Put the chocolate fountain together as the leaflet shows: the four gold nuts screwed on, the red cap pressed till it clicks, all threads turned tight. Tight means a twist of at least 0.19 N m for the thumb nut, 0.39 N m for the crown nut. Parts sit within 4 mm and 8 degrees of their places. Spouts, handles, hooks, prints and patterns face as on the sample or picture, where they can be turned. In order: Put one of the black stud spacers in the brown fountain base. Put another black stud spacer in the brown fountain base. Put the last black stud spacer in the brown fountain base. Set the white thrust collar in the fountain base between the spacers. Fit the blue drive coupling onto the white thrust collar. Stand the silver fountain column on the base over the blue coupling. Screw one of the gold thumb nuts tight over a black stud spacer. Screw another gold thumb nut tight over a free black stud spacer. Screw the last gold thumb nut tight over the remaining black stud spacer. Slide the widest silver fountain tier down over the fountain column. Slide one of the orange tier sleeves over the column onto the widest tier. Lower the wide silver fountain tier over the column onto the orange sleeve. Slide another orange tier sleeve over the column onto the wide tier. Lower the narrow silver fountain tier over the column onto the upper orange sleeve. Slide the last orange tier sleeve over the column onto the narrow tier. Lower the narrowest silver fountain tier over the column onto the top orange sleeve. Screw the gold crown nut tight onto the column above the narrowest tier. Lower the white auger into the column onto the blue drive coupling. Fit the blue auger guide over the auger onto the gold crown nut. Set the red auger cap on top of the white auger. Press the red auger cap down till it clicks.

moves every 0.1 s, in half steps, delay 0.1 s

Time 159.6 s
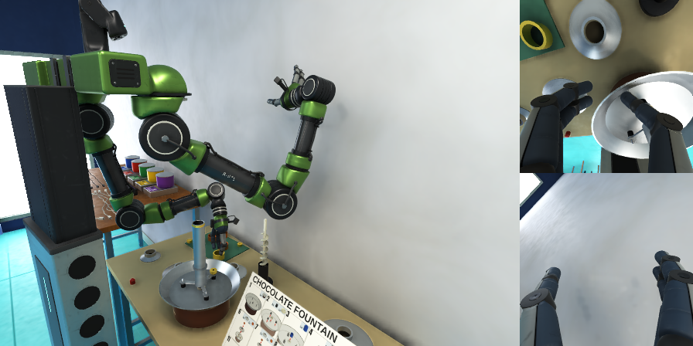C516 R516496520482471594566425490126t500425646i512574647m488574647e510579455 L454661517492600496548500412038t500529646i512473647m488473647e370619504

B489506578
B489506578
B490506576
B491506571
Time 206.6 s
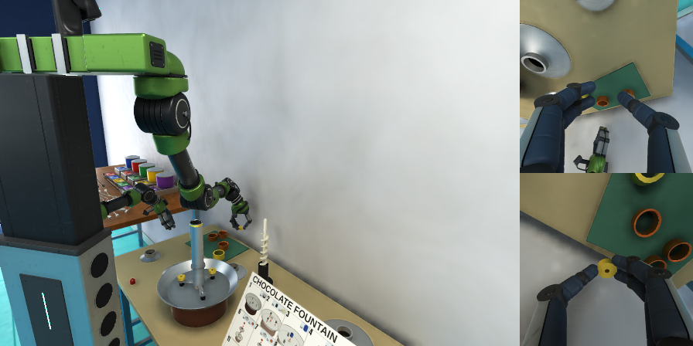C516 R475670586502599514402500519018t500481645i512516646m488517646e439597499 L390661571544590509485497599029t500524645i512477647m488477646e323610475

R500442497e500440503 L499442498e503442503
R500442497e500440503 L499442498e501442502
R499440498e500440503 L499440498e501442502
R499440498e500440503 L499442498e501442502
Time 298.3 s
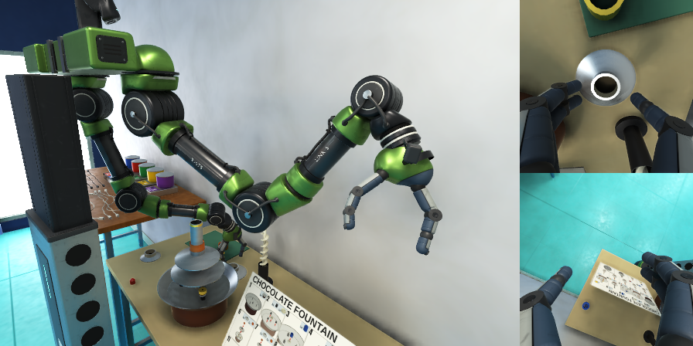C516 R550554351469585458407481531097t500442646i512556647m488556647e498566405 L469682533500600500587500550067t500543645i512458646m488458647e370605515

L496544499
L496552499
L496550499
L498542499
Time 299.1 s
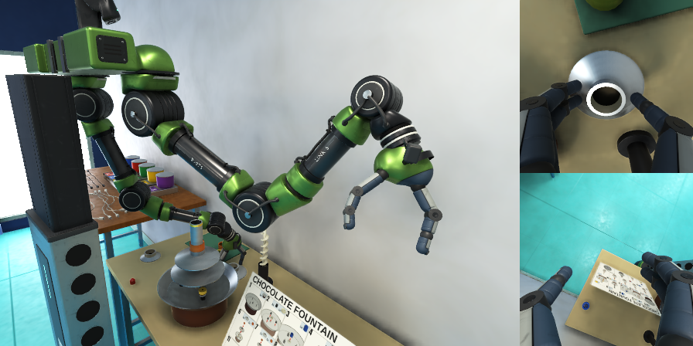C516 R550554351469585458407481531097t500442646i512556647m488556647e498566405 L469693533500600500587500550067t500543645i512458646m488458647e374604516

hold
Lt500486501m500512500
Lt500488502m500511500
Lt500487501m500513499
Lt500487500m500512499
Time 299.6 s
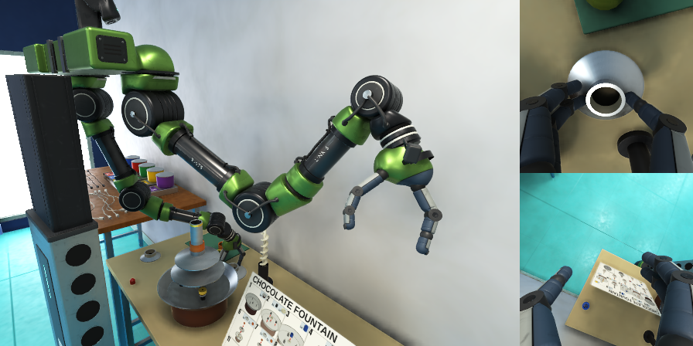C516 R550554351469585458407481531097t500442646i512556647m488556647e498566405 L469693533500600500587500550054t500533646i512458646m488466647e374604516

Lt500486499m500513498
hold
Lt500489499m500515498
hold
hold
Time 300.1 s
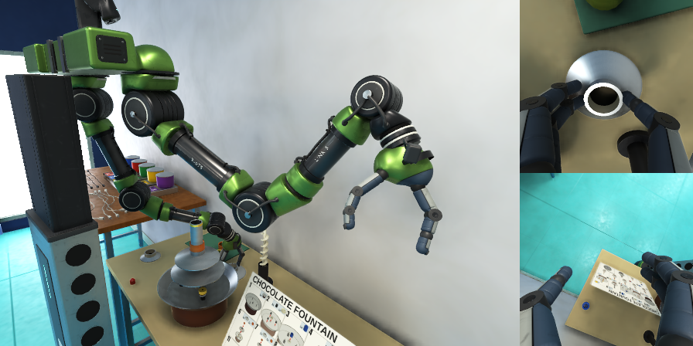C516 R550554351469585458407481531097t500442646i512556647m488556647e498566405 L469693533500600500587500550050t500529647i512458646m488465647e373604516

L497490501
L497480501
L498472499
L498468499
L498474499
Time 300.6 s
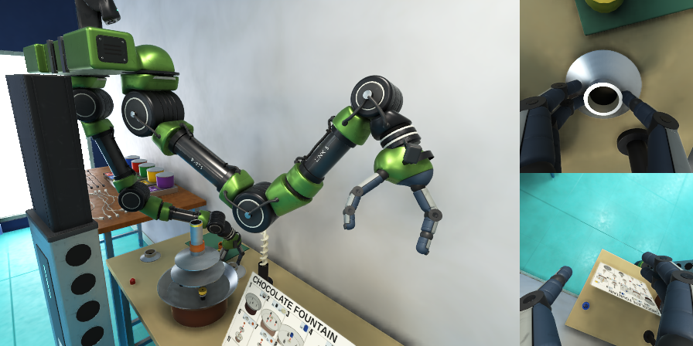C516 R550554351469585458407481531097t500442646i512556647m488556647e498566405 L469691533500600500587500550050t500529648i512458646m488464648e373605516

hold
hold
hold
hold
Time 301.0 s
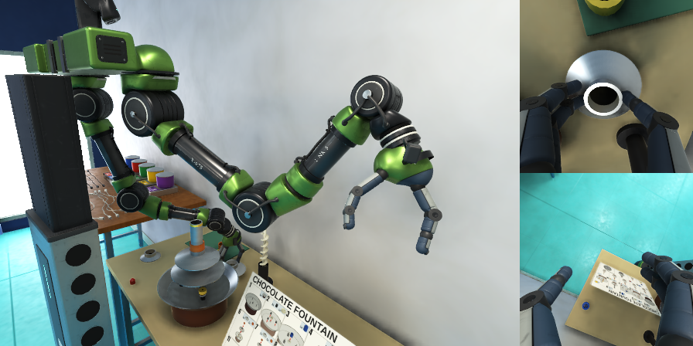C516 R550554351469585458407481531097t500442646i512556647m488556647e498566405 L469688533500600500587500550050t500529648i512458646m488464648e371605516

L499478497502502501500
L501456496504504501500
L508418490506506502500
L512386483509508505500
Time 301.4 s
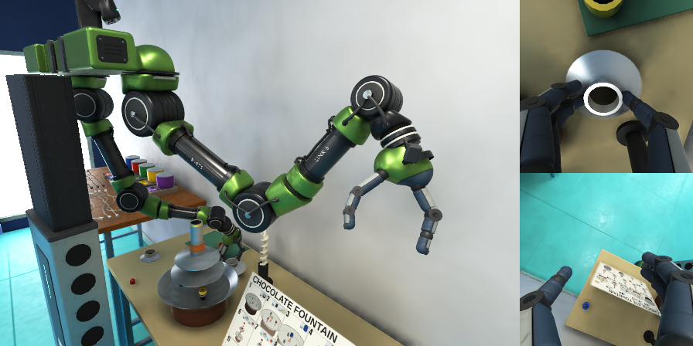C516 R550554351469585458407481531097t500442646i512556647m488556647e498566405 L469684533500600501587500549050t500529648i512458646m488464648e371605515

L515358469511510504500
L515340459511512504500
L510332444511512500500
L502332435510512497500
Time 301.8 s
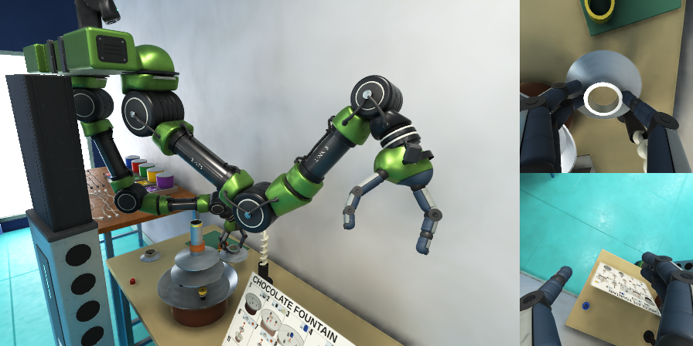C516 R550554351469585458407481531097t500442646i512556647m488556647e498566405 L472663528498600507590499544050t500529648i512458646m488464648e370605514

L496334424507512492500
L487336419506514489500
L481338417503512486500
L474340414503510486500
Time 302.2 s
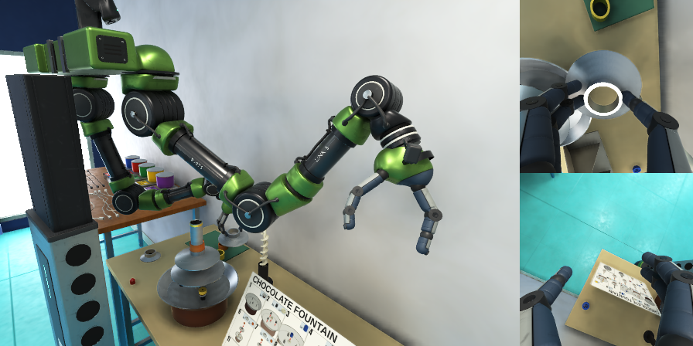C516 R550554351469585458407481531097t500442646i512556647m488556647e498566405 L472637517503599511592493537050t500529648i512458646m488464648e370605511

L467342414498510487500
L462344412497508490500
L454348409493510491500
L445356404491514495500
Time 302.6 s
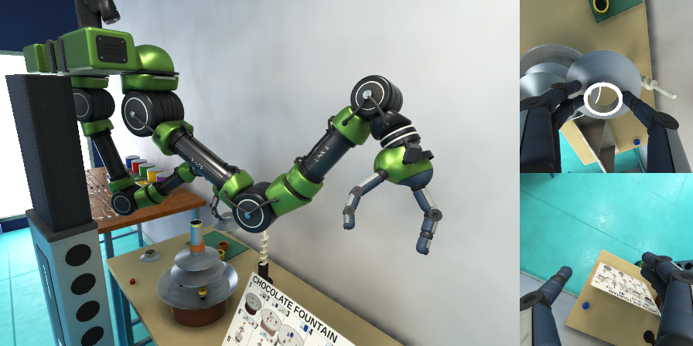C516 R550554351469585458407481531097t500442646i512556647m488556647e498566405 L467613504511599511594486533050t500529648i512458646m488464648e371605507

L427376397489518500500
L409402393489520507500
L395446396488520515500
L393484408490520522500
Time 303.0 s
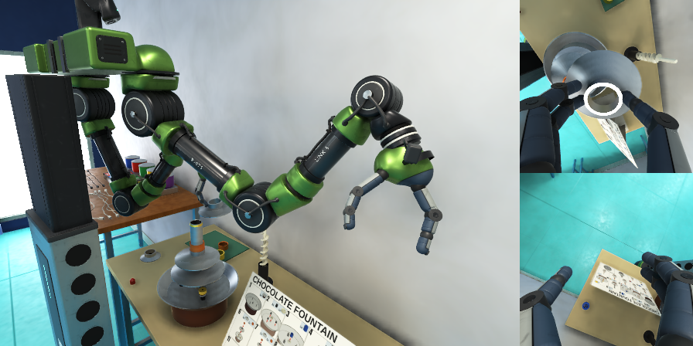C516 R550554351469585458407481531097t500442646i512556647m488556647e498566405 L457594488512599505596488525050t500529648i512458646m488464648e376603502

L417520436493516521500
L448540462495510515500
L476538485497504509500
hold
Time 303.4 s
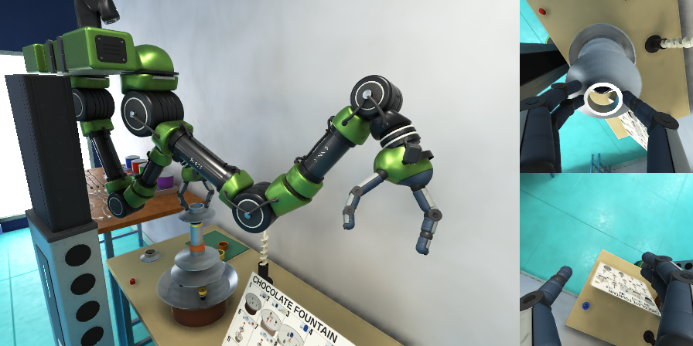C516 R549554350469585458407481531097t500442646i512556647m488556647e498566405 L445596478503600501598497518050t500529648i512458646m488464648e372604499

hold
hold
hold
hold
hold
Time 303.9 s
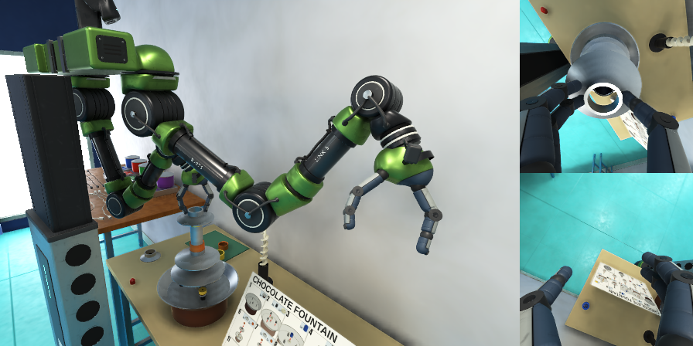C516 R550554351469585458407481531097t500442646i512556647m488556647e498566405 L444599477501600500599499517050t500529648i512458646m488464648e371604500

hold
L498508499
L498516499
L496524499
L496528501
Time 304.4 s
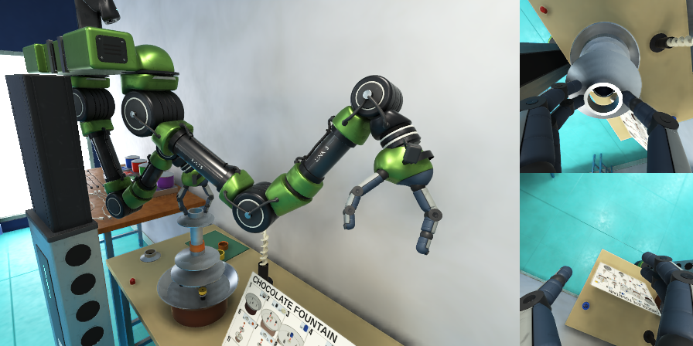C516 R550554351469585458407481531097t500442646i512556647m488556647e498566405 L444600477501600500599499517050t500529648i512458646m488464648e370605500

L496534501
L497544501
L498564499
L498582499
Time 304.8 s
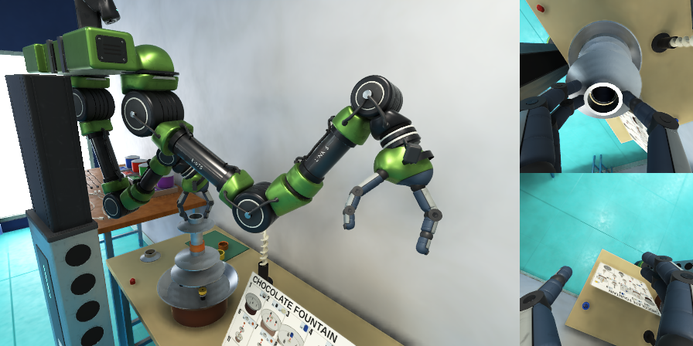C516 R550554351469585458407481531097t500442646i512556647m488556647e498566405 L444606477501600500599499517050t500529648i512458646m488464648e366606502

L496590501
L496588501
L496570501
L496552501
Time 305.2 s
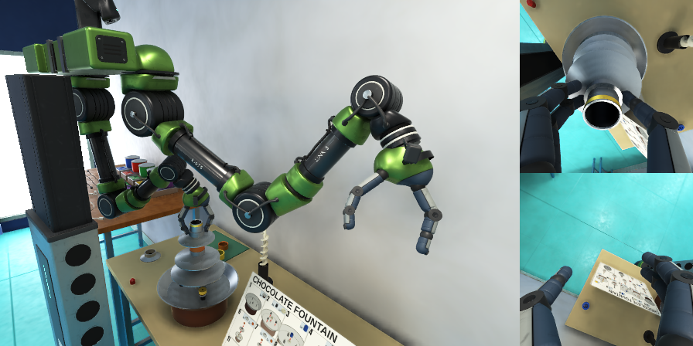C516 R550554351469585458407481531097t500442646i512556647m488556647e498566405 L444618477501600500599499517050t500529648i512458646m488464648e359608505

L496530499
hold
L498504499
hold
